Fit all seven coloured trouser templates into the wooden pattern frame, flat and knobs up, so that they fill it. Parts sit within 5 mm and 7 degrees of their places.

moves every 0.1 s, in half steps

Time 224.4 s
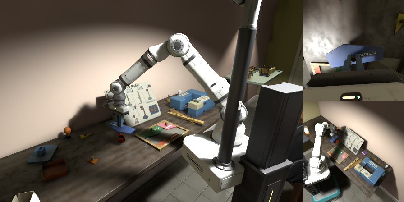C520 R459625486500600500422500562013e531511470

R550504509500538500500
R550506507500540500500
R550504507500540500500
R550504507500540500500
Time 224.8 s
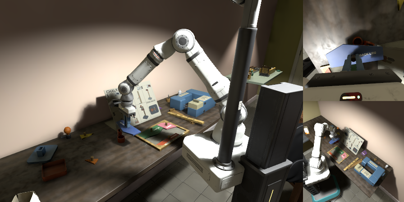C520 R469626488499600500442499582013e537506471

R550506509500540500500
R550506509500540500500
R550506507500538498500
R550506507500538498500
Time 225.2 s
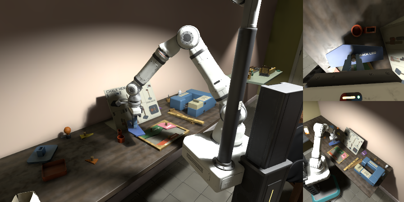C520 R479627489500600501468499595013e542502472

R550506507500540500500
R550506509500540500500
R550506507500540500500
R550508507500538500500
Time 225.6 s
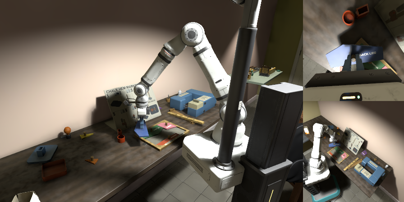C520 R489629491500600501496499600013e547499472

R550508507500538500500
R550508509500540500500
R550508507500540500500
R550510507500540500500
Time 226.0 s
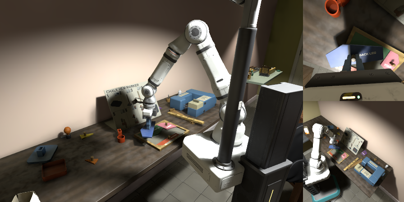C520 R500631492500600501524499597013e551497473

R548510507498540498500
R548512509498540500500
R548512509500538500500
R550514507500538500500
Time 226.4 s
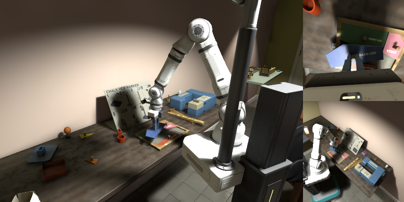C520 R510633494500600500551499586013e555495474

R546516507500540500500
R542522507500538500500
R536524504500534498500
R522524503500526498500
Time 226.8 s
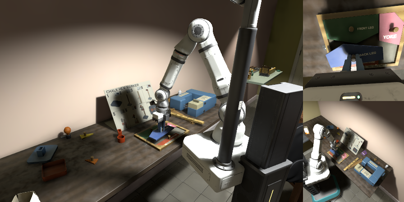C520 R518638495501600500571499570013e555495476

R510520501500518500500
R502510500
hold
R500498500500500500500
hold
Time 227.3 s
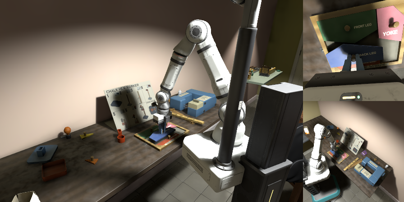C520 R518640495501600500575499566013e554496478

R500502500
R500508500500502500500
R500514498
R500514498
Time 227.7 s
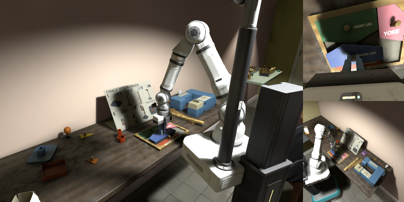C520 R519642495501600500576499565013e552497478

R500514498
R500512500
R502510500
R500510500
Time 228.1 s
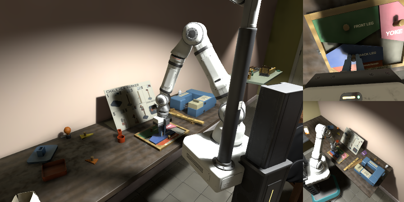C520 R519644495501600500576499565013e550499479

R500510500
R500508498
R500504496
hold
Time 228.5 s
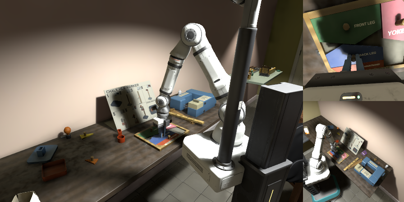C520 R519646494501600500576499565013e549500480

R500500498500500500517
hold
hold
hold
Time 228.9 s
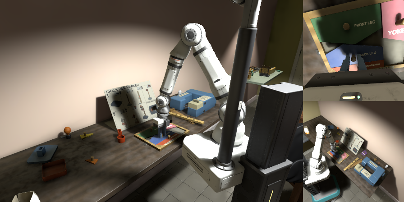C520 R519646494501600500576499565022e549500480

hold
hold
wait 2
R500490500
R502476502
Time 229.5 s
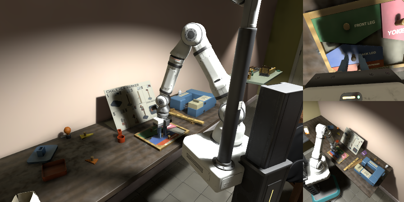C520 R519644494501600500576499565030e549500479

R506452506500498500500
R509436517500492500500
R521430543502484500500
R532438570502474502500
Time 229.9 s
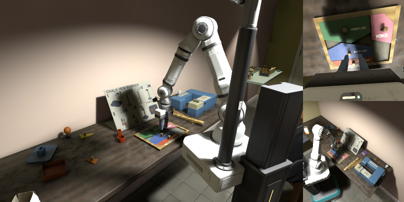C520 R522632500500600501570499571030e560493477

R541454591502468502500
R546468599504464502500
R548480601504462502500
R548486601502462502500
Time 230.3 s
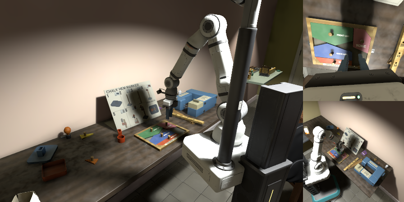C520 R531626520497600501550500587030e571491481

R546490603502462502500
R546492603504462502500
R542494605504462502500
R532494606502462502500
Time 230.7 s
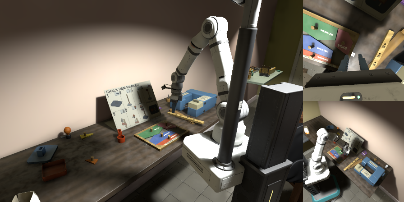C520 R539624538495600502528500596030e575492490

R517494611500462502500
R503492610502462502500
R487492609502462502500
R473492607502462504500
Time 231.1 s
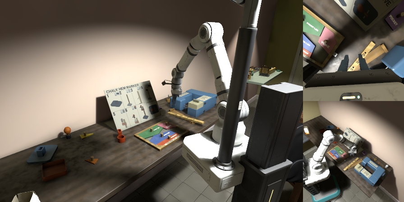C520 R540622564492600499497501600030e575498502

R458492602500462504500
R446492597500462504500
R438492592500462502500
R436494590500462502500
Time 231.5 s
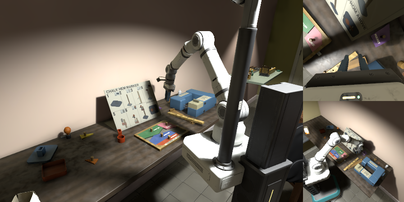C520 R528621584490599496470501595030e569508516

R434498590500462504500
R434502590500462504500
R437512588500464504500
R439524584500468504500
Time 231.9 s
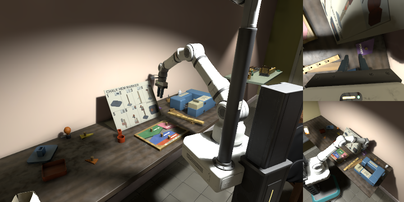C520 R515622602489599492446501584030e561525529

R448544571500478502500
R459556554500486502500
R476560533
R489552515
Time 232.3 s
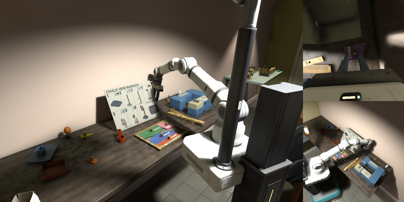C520 R508634612489599490438502579030e555546539

R498538506
R498524502
hold
hold
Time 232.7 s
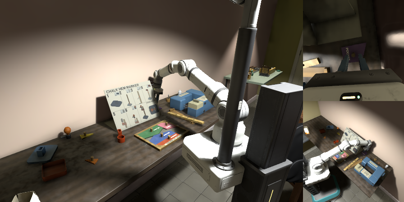C520 R508638613489599490439501579030e555549540

hold
hold
R502510498
R502520498
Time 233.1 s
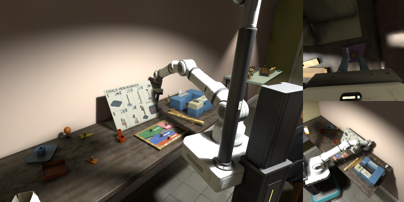C520 R508639612489599490439501579030e555549540

R500530498
R500532500
R500530498
R500524500
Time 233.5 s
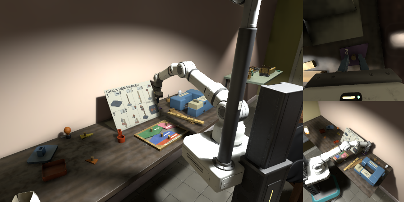C520 R508646612489599490439501579030e554552541

R500516500
R500508500
hold
hold
R500500500500500500493
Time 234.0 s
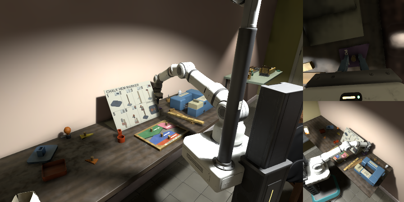C520 R508647612489599490439501579030e554553541

hold
hold
R500500498500500500493
R500500498500500500493
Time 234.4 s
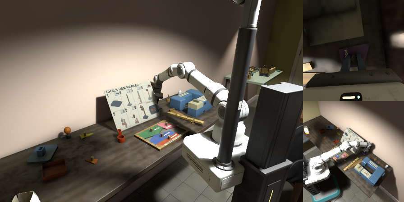C520 R508647612489599490439501579019e554554541

R500498500500500500493
R500498500500500500494
R500500500500500500495
hold
R500498500500500500495
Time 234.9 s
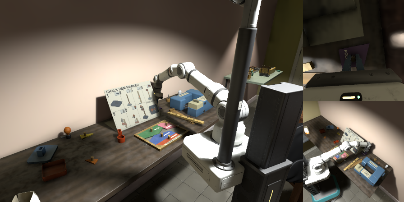C520 R508647612489599490439501579013e554554541

R500498500500500500504
hold
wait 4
R502488498
R502474498
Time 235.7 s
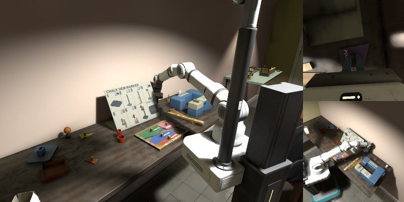C520 R508647612489599490439501579013e554553541

R504450496
R509432489
R524418475500498500500
R541416458
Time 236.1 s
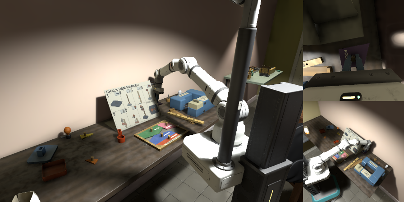C520 R509636611489599490439501579013e556543538

R558432441500498500500
R569454428500498500500
R575474422500496498500
R577488421
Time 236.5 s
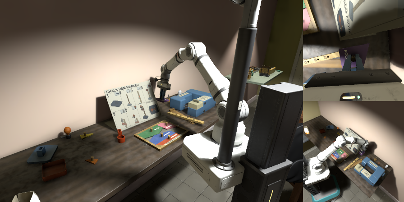C520 R523624596489599491437500578013e565521527

R575498418498498500500
R573502414498498500500
R568502410498496500500
R556504403
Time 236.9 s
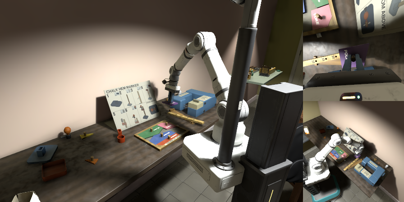C520 R538624579489599490435500576013e573508517

R544504399
R533504394500498498500
R519502391498496498500
R507502388
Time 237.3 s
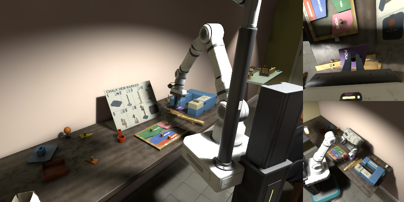C520 R545624557490599490434501575013e577498504

R499504390498498500500
R497506390500498500500
R495512389
R493520391498496500500
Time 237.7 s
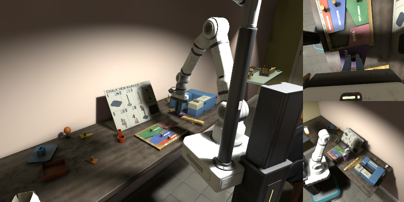C520 R545626534490599490433501574013e578492492

R494532403
R495540420
R497546446500498502500
R498546470500496502500
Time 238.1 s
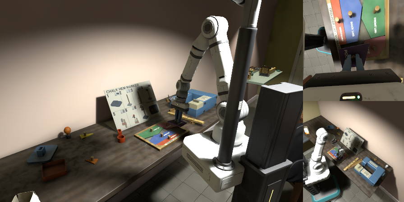C520 R544634517490599490432501573013e574492489

R499538488
R500526496
hold
hold
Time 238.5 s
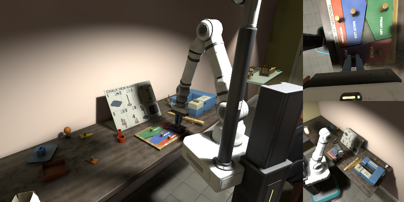C520 R544639515490599489431501572013e570495493

hold
hold
R500508502
R500516502
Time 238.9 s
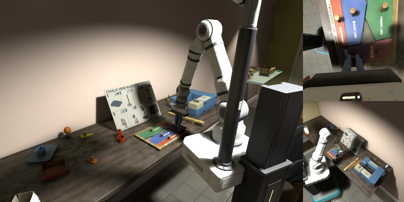C520 R544640515490599489431501572013e570495494

R500518500
R500514500
R500510498
R500510500
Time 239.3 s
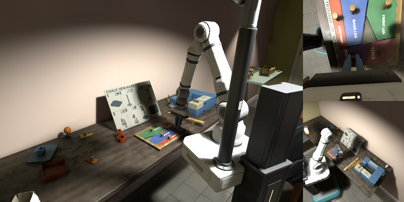C520 R544643515490599489431501572013e568497497

R500512500
R500510500
R500508500
R500504500500500500517
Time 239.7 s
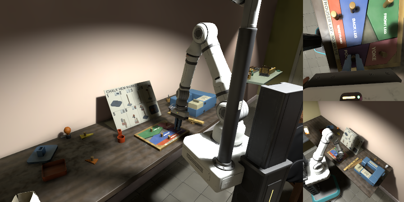C520 R543645515490599489431501572013e567498498

R500502500
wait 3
R500500500
hold
hold
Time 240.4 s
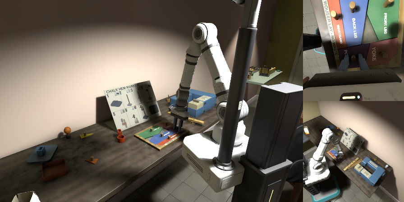C520 R543646515490599489431501572030e566499499

R500488500
R500476498
R494464494500498500500
R483456489500496500500
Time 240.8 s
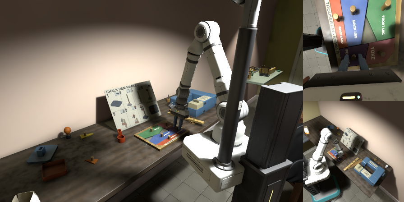C520 R543641515490599489431501572030e569496495

R460460473500492498500
R437470454502488498500
R415480441502482498500
R406484436502480498500
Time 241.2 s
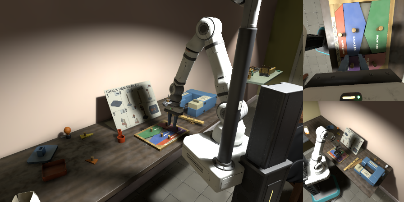C520 R531635507492599490425501566030e567493485

R402488434502480498500
R402492434502480500500
R402496434502480500500
R402498434500480500500
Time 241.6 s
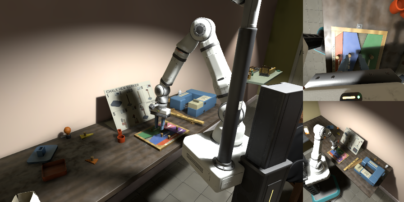C520 R511633494495599491416501554030e557495477

R402498432502480500500
R402498432502480500500
R402500434502480500500
R402502434502480498500
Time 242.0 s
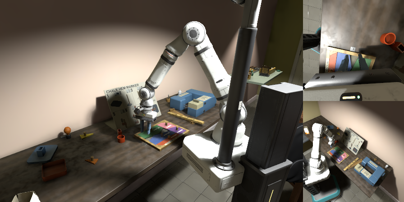C520 R491633480497600493409501542030e546499470

R402502434502480498500
R402500434502480500500
R404500434502480500500
R404502434502480500500
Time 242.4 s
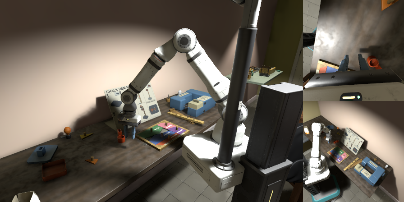C520 R471633467500600494404501528030e535506463

R404504434502480500500
R404504436502480500500
R404504436502480500500
R404506436502482502500
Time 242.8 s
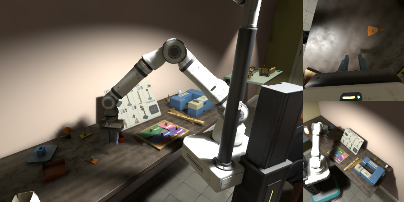C520 R451634454501600496401502514030e523517456

R411508440504482502500
R423508447504480500500
R438510458502480500500
R452512469502482502500
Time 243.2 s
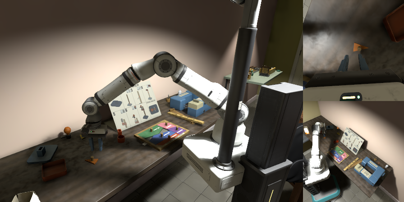C520 R436635443502600499400502502030e514530450

R471514482502488502500
R487514491502492502500
R494508496
R498502498500498500500
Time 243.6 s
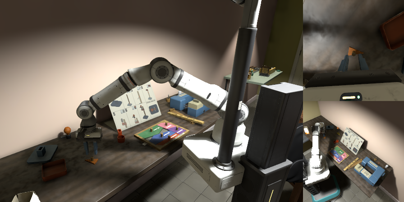C520 R430638440501600500400501494030e511535448

hold
R502500500
R502502502
R500508502
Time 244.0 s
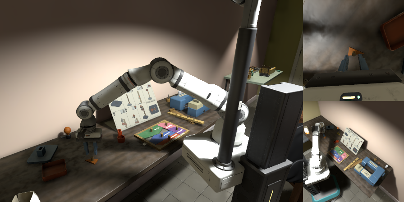C520 R430638440501600500400501493030e511535448

R500518500
R500528500
R502532500
R500530500
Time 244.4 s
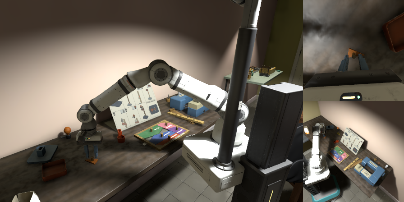C520 R430643440501600500400501493030e510537448

R500526500
R500516500
R500508500
R500504500
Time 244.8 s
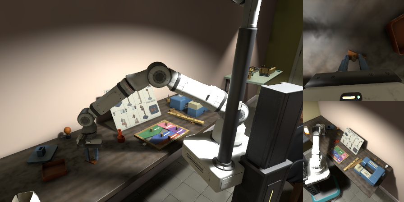C520 R430647440501600500400501493030e509540448

hold
R500500500500500500493
hold
R500500500
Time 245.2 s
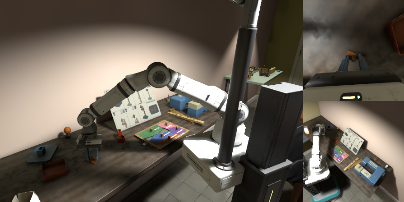C520 R430648440501600500400501493024e509540448

R502500500500500500493
hold
R500500500500500500493
hold
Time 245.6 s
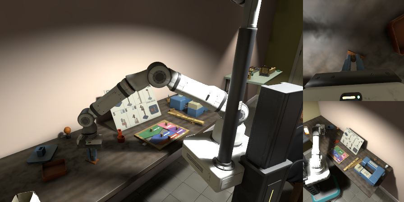C520 R430648440501600500400501493013e509540448

R500500500500500500495
hold
R500500500500500500495
R500500500500500500504
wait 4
R500490500
R502478500
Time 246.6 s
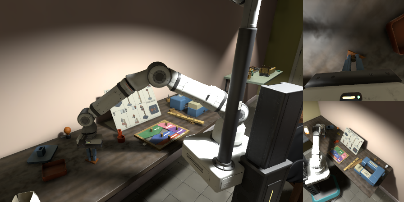C520 R430646440501600500400501493013e509539448

R510464507500502500500
R521458513500508500500
R531462522500518500500
R536470526500526500500
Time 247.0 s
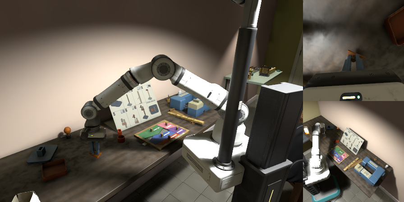C520 R435639443501600500400501502013e513532449

R538478530500532500500
R540482533500536500500
R542486533500538500500
R544488531500540500500
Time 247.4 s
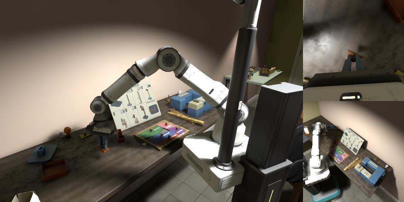C520 R443636450500600500404500527013e518523452

R544490533500540500500
R544490533500538498500
R542492533500538498500
R544494533500538500500
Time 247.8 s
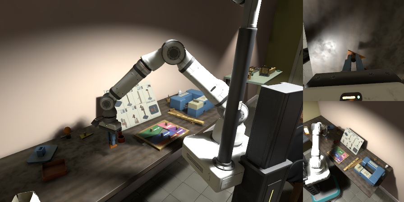C520 R451634455501600500413501550013e524517456

R544494533500538500500
R544496533500538500500
R542498533500538500500
R544498533500538500500
